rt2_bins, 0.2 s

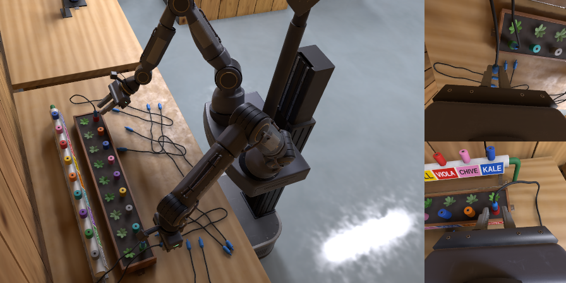R 556 -309 99, 78 0 -63, 0 -100 0, 29. L 532 351 146, 5 -6 -100, 6 -100 6, 13. Base. Camera 767 863 1326, -35 -54 -76, -90 41 13

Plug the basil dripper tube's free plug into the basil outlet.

0 103 128 148 128 128 128 188 154 109 150 125 72 114 255 128 128 128
